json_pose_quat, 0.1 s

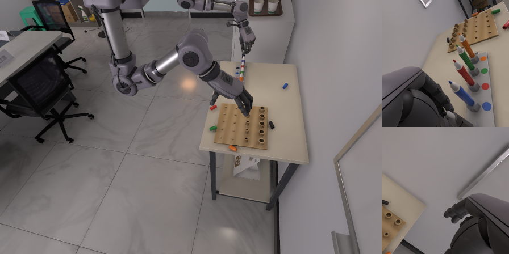R 380 -280 357, 0 0 -100, 100 0 0, 96, tips 15 -12 123, 26 105 124, 5 106 125, -16 106 122, -40 102 103. L 400 420 135, 0 2 -100, -57 82 1, 6, tips 15 -35 124, 21 -57 125, 5 -56 125, -12 -43 56, -28 -40 51. Base. Camera 414 -779 849, -22 60 -77, 97 23 -10
{"right": {"position": [0.380, -0.280, 0.357], "rotation": [0.001, 0.708, 0.707, -0.001], "gripper": 0.096, "thumb": [0.015, -0.012, 0.123], "index": [0.026, 0.105, 0.124], "middle": [0.005, 0.106, 0.125], "ring": [-0.016, 0.106, 0.122], "little": [-0.040, 0.102, 0.103]}, "left": {"position": [0.400, 0.420, 0.135], "rotation": [0.004, -0.298, 0.954, 0.007], "gripper": 0.006, "thumb": [0.015, -0.035, 0.124], "index": [0.021, -0.057, 0.125], "middle": [0.005, -0.056, 0.125], "ring": [-0.012, -0.043, 0.056], "little": [-0.028, -0.040, 0.051]}, "base": [0.000, 0.000, 0.000]}

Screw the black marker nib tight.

{"left": {"rotation": [-0.002, -0.041, 0.999, 0.000], "gripper": 0.000, "thumb": [0.016, -0.049, 0.119], "index": [0.020, -0.049, 0.123], "middle": [0.005, -0.049, 0.122], "little": [-0.027, -0.040, 0.051]}}
